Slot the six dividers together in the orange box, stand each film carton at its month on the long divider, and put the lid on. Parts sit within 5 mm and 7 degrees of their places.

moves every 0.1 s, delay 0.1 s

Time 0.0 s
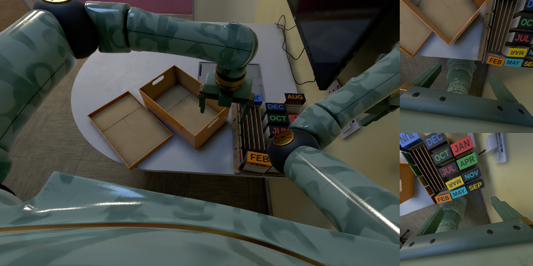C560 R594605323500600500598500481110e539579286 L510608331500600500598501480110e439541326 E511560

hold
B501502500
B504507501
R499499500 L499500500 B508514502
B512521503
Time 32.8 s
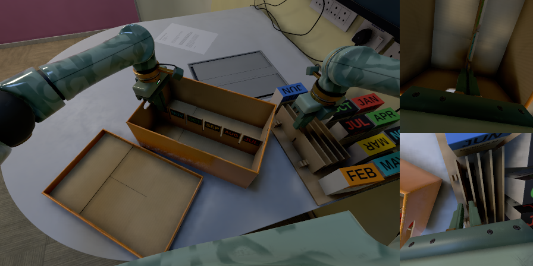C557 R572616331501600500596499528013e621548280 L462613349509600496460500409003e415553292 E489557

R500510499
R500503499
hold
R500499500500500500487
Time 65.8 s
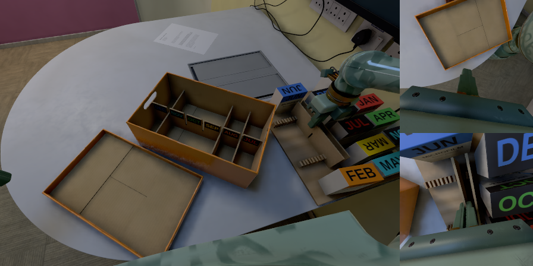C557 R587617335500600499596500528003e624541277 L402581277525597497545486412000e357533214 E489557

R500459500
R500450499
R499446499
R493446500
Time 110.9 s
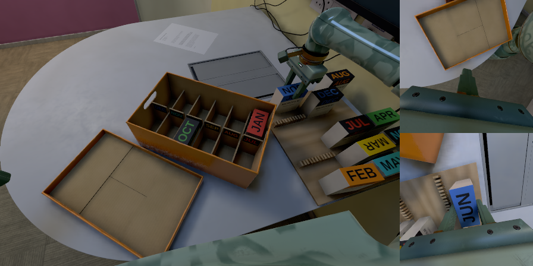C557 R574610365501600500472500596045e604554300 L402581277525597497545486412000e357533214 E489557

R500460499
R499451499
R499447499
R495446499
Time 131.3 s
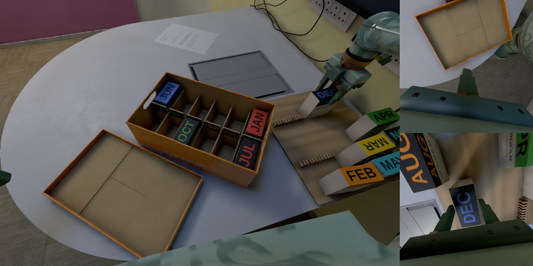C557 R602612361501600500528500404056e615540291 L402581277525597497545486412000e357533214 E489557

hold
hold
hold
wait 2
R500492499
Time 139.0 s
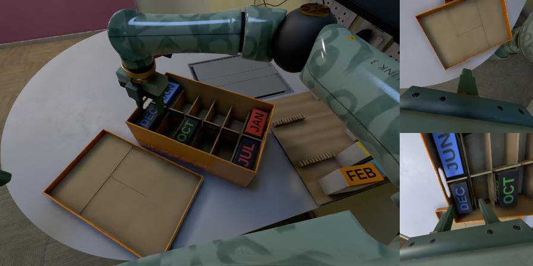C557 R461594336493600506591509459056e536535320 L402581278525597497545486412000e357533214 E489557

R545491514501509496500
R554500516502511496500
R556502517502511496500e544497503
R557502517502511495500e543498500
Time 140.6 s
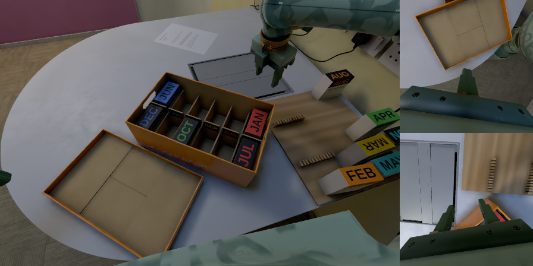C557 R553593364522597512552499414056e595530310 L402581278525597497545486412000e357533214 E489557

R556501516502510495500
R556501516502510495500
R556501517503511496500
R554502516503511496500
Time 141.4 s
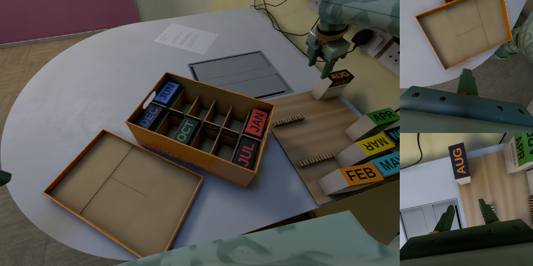C557 R596597376534594510528500404056e603533304 L402581278525597497545486412000e357533214 E489557

R541518513
R529514510
R518509506
R508504503
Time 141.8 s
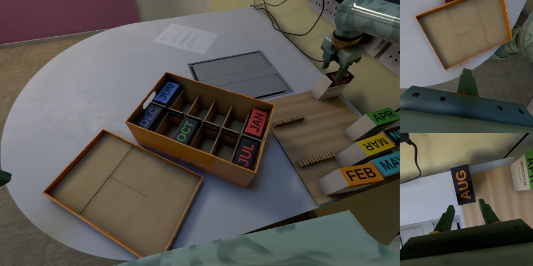C557 R612604381534594510528500404056e602539305 L402581277525597497545486412000e357533214 E489557

hold
hold
hold
hold
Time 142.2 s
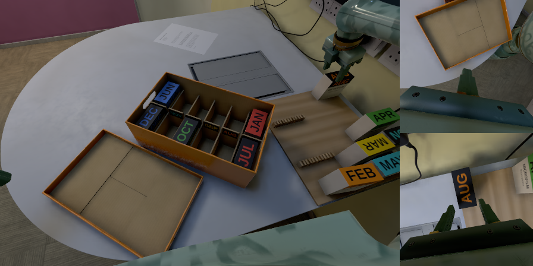C557 R613604382534594510528500404056e602539305 L402581278525597497545486412000e357533214 E489557

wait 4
R499500500
hold
hold
hold
R503503500500500499500
R507508500499500499500
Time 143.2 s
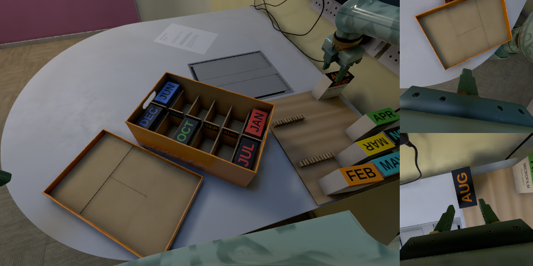C557 R613605382534593510528500404056e601539305 L402581278525597497545486412000e357533214 E489557

R509512501
R509514502
R509514501
R507510501
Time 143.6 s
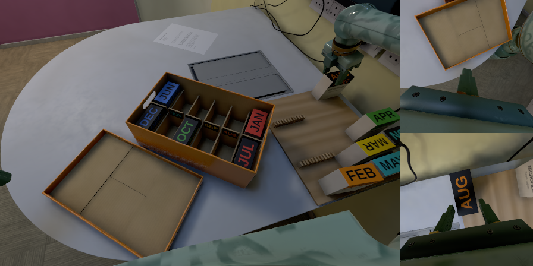C557 R617611382535593509528499404056e599543306 L402581277525597497545486412000e357533214 E489557

R504505501
hold
hold
R500500499500500500486
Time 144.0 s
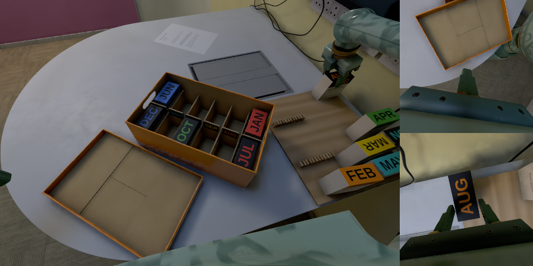C557 R618612383535593509528499404056e598544307 L402581278525597497545486412000e357533214 E489557

hold
hold
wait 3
R497494499
R492487497
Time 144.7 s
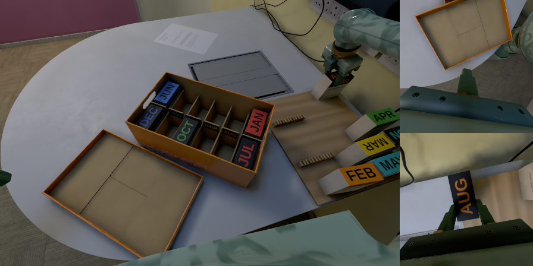C557 R617612383535593509528499404045e598544307 L402581278525597497545486412000e357533214 E489557

R486475495
R481465493
R479456493
R478452494e506476496
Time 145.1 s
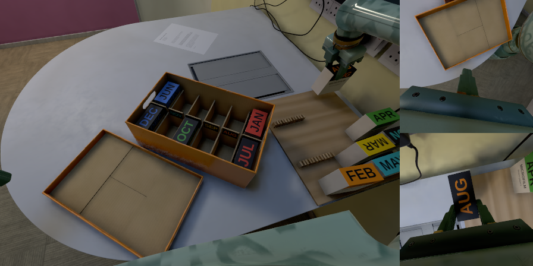C557 R610599380535593509528499404045e603537304 L402581278525597497545486412000e357533214 E489557

R479449494
R478450492500500500500
R474458488500497500500
R468470483500494500500
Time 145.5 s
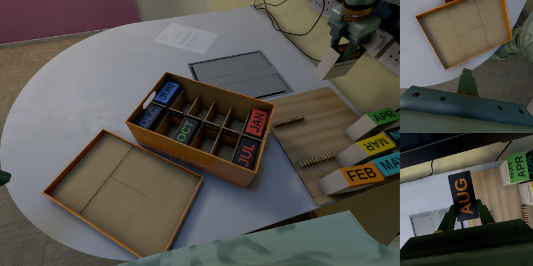C557 R600579377535593510530500405045e605528302 L402581277525597497545486412000e357533214 E489557

R461483477500490500500
R456493473500486500500
R454498470500485500500
R454499470499485500500
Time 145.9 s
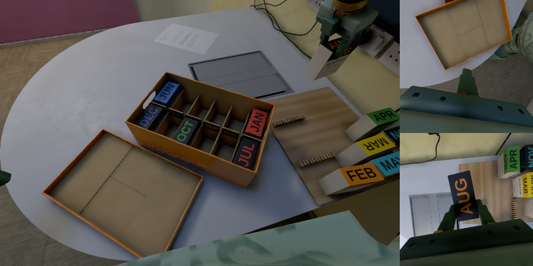C557 R583575366532593517546500411045e608525299 L402581277525597497545486412000e357533214 E489557

R453499470499485500500
R452499470499485500500
R452499469500485500500
R453499469500485501500
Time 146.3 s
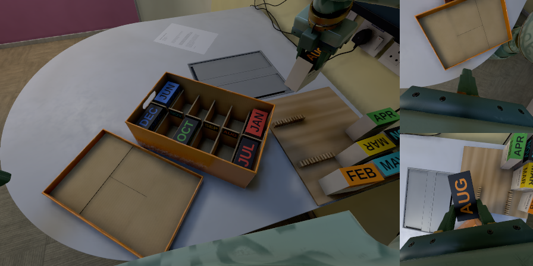C557 R563575354529593523564500423045e607524299 L402581277525597497545486412000e357533214 E489557

R453499470499485501500
R452499470499485500500
R452499469500485500500
R452499469500485500500
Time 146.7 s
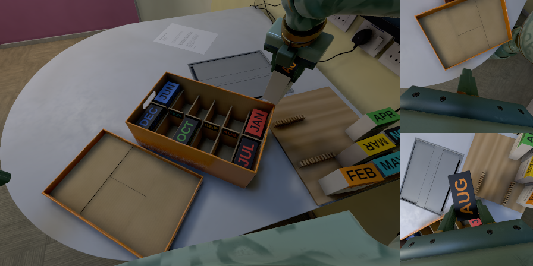C557 R544575342523593529579500439045e601521304 L402581277525597497545486412000e357533214 E489557

R453499469499485500500
R453499470499485500500
R452499470500485501500
R453499470500485501500
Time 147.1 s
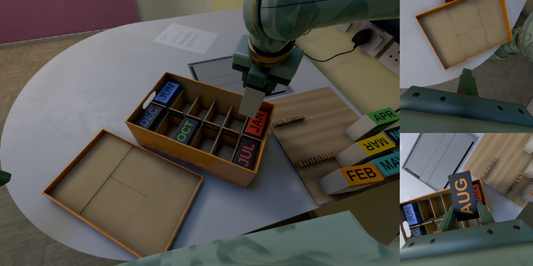C557 R526574331517593532589499455045e591517310 L402581277525597497545486412000e357533214 E489557

R457499472500486500500
R462499475500488500500
R472499481500491501500
R482499487499494501500e484502505
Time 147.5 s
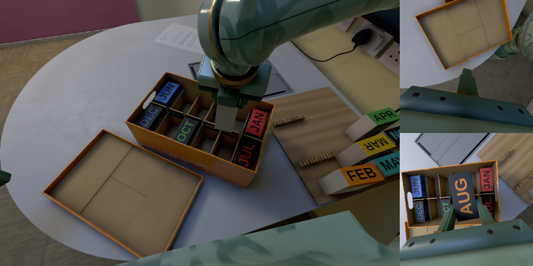C557 R508574319510593535596499474045e573512316 L402581277525597497545486412000e357533214 E489557

R491499494
R497500498500499500500
hold
R500499499
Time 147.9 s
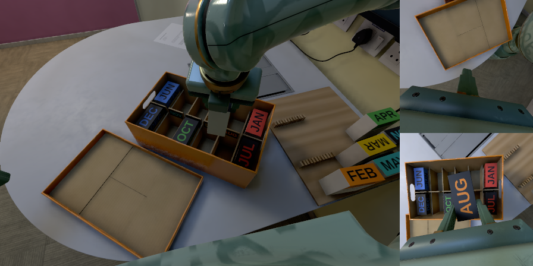C557 R506574318509593535597499476045e570513317 L402581277525597497545486412000e357533214 E489557

B500501499
B497506489
B493516472
B490526456
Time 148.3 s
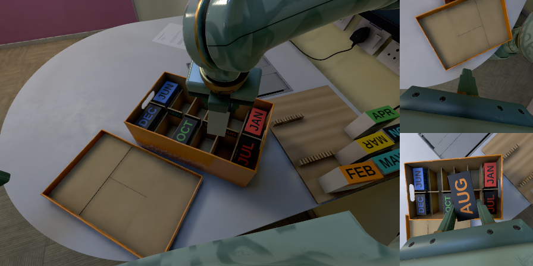C557 R506574318509593535597500476045e570513316 L402581277525597497545486412000e357533213 E489557

B489531448
B489529450
B491523460
B495512478
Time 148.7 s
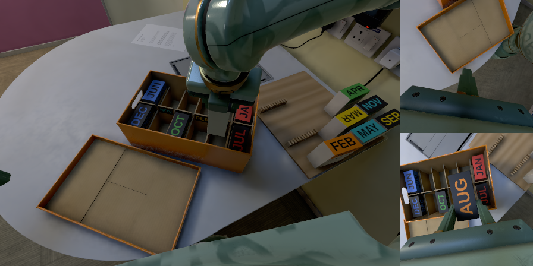C557 R506574318509593535597499476045e571513317 L402581277525597497545486412000e357533214 E489557

hold
hold
hold
hold
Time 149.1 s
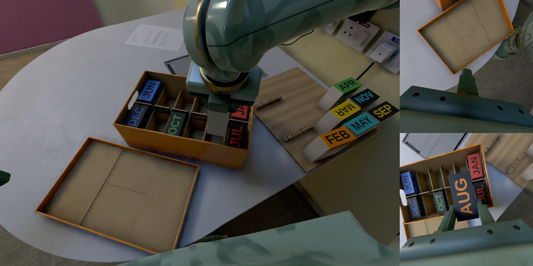C557 R506574318509593535597499476045e570513317 L402581277525597497545486412000e357533214 E489557

R498506499
R497515500
R497526500501499500500
R497534500
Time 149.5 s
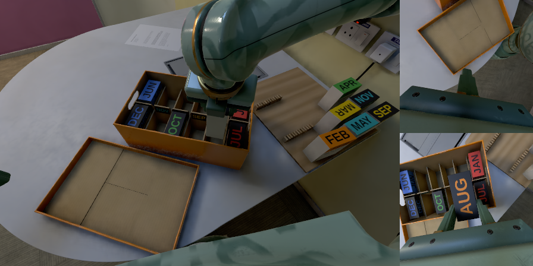C557 R505580318509593536597499477045e569517318 L402581277525597497545486412000e357533214 E489557

R498540499e495533507
R499541499e495535505
R500541499e497535503
R501539499500500500500
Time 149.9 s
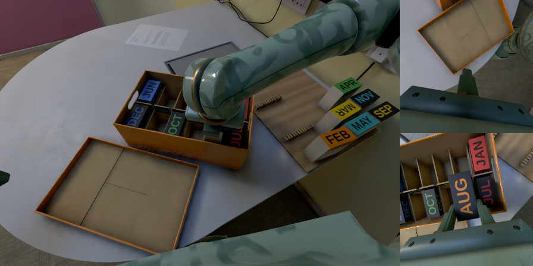C557 R504596318509593536597499477045e567528320 L402581277525597497545486412000e357533214 E489557

R501534499
R500527500
R500519500
R500513499
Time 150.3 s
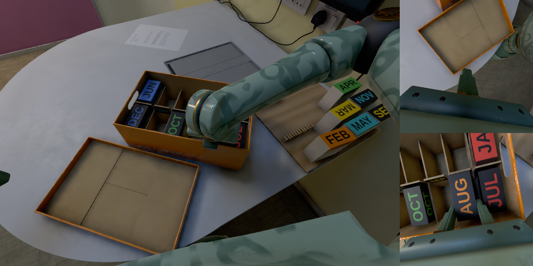C557 R504610318509593536597499477045e566541320 L402581277525597497545486412000e357533214 E489557

R500506499
R500502499500500500506
hold
hold
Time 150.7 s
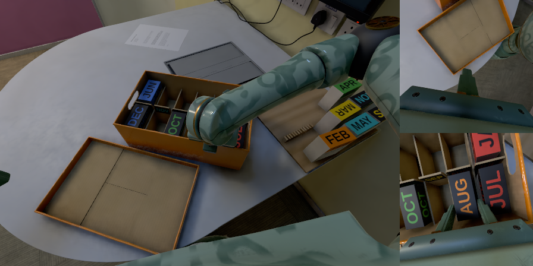C557 R504612318509593536597499477051e566542320 L402581277525597497545486412000e357533214 E489557

hold
R500493500
R500484500
R501473500
R502465500500500500505
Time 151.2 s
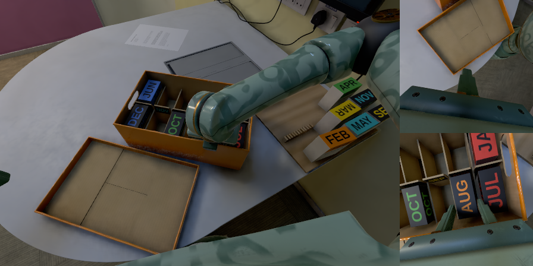C557 R504606318509593536597499478051e566537320 L402581277525597497545486412000e357533214 E489557

R507459503e511470498
R515458506500501500500e519471494
R528472511499507500500e531481491
R539489516498514500500e540493488
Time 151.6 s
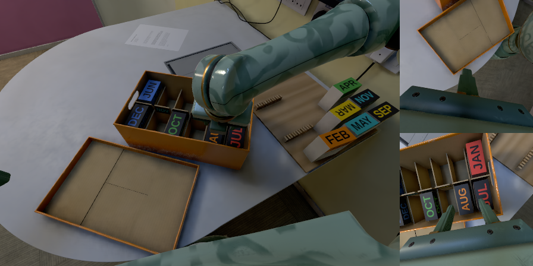C557 R511591321510593535597500474056e575526318 L402581277525597497545486412000e357533214 E489557

R547500520498516501500
R551502521499515501500
R552502521499515501500
R552502521499515500500
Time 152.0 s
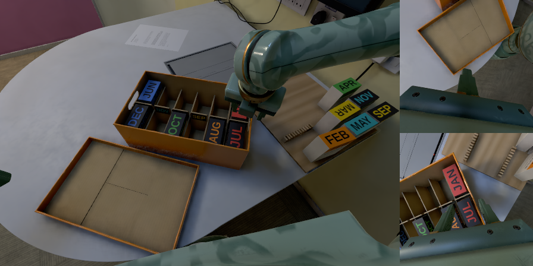C557 R531591329515594530588501453056e594528310 L402581277525597497545486412000e357533214 E489557

R552502521499515500500
R551502521499514501500
R551502522499514501500
R552502522499515500500
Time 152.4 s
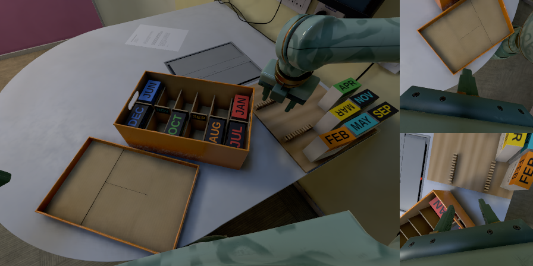C557 R553593338520595524576501435056e609531298 L402581277525597497545486412000e357533214 E489557

R551502521499515500500
R551501521499514501500
R551501521499514501500
R551502521499515501500
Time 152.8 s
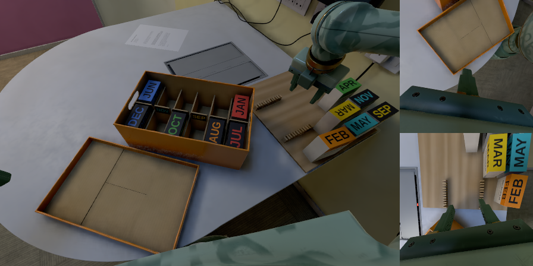C557 R575593347522596517561500421056e617532290 L402581277525597497545486412000e357533214 E489557

R549504520499515501500
R546506520499513500500
R546510521499508500500
R545514522
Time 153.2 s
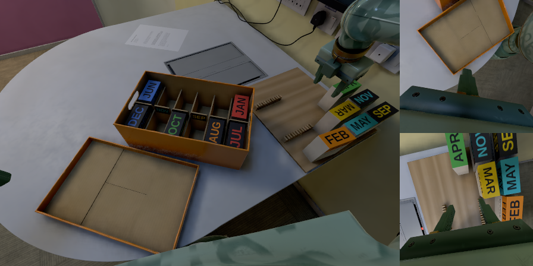C557 R595596356524597511545499411056e618534287 L402581277525597497545486412000e357533214 E489557

R542517520
R536517518501500499500
R526513514
R516509510
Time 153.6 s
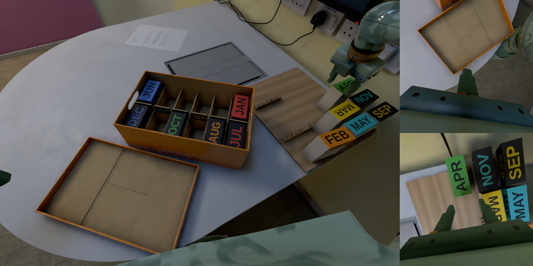C557 R611603363524597510544498410056e617537289 L402581277525597497545486412000e357533214 E489557

R508504505
hold
hold
hold
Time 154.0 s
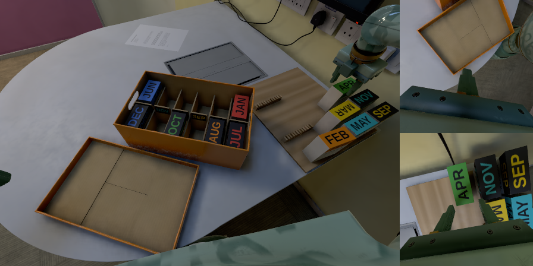C557 R613604364524596511545499411056e617537289 L402581277525597497545486412000e357533214 E489557

hold
R501504503
R504508505501499501500
R507513506
R509515505
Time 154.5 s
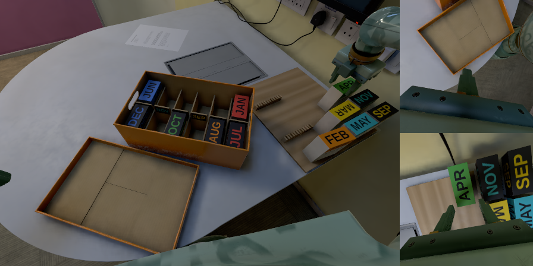C557 R614607366523597512545500411056e616538290 L402581277525597497545486412000e357533214 E489557

R508514504
R506511503
R503505502
R501501500
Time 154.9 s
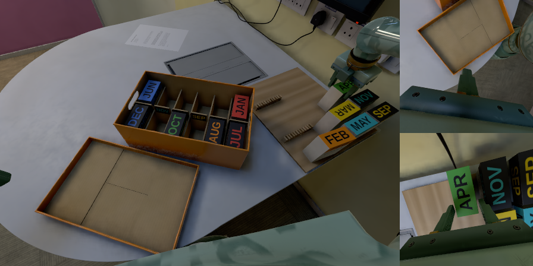C557 R617612368523597512546500411056e615540292 L402581277525597497545486412000e357533214 E489557

hold
R500500499500500500486
R500500500
hold
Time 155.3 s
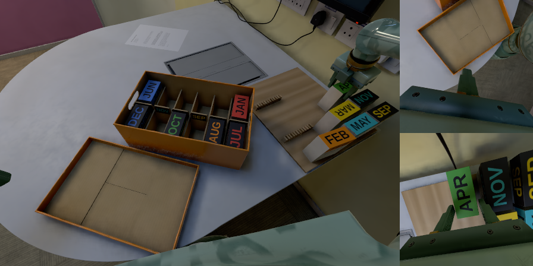C557 R617612368523596512546500411045e615540292 L402581277525597497545486412000e357533214 E489557

hold
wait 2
R497493498
R492485496
R486473492
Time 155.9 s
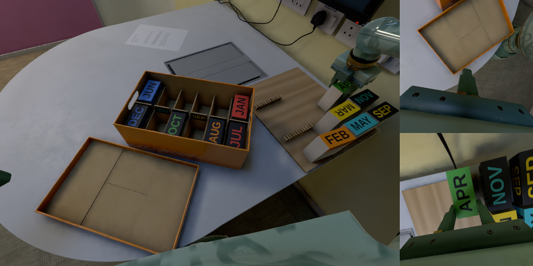C557 R616610367523597512546500411045e615539291 L402581277525597497545486412000e357533214 E489557

R481463489
R479455489
R479450489
R479447490e502482497
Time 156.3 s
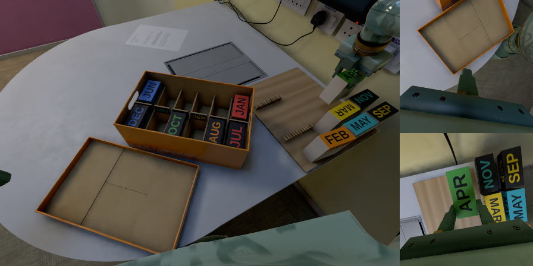C557 R607592363523596512546500411045e618534287 L402581277525597497545486412000e357533214 E489557

R477449490
R467462492500496500500
R456477493500492500500
R447489495499489500500
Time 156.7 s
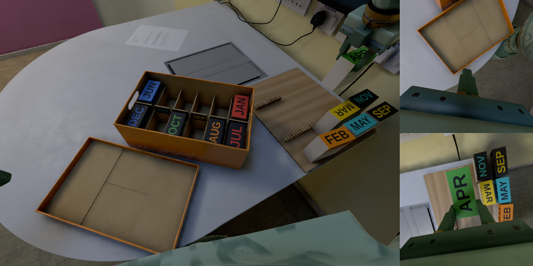C557 R594577359523596514550500414045e617529289 L402581277525597497545486412000e357533214 E489557

R443496496499488500500
R442500496500488500500
R442501495500489500500
R442500495500489500500
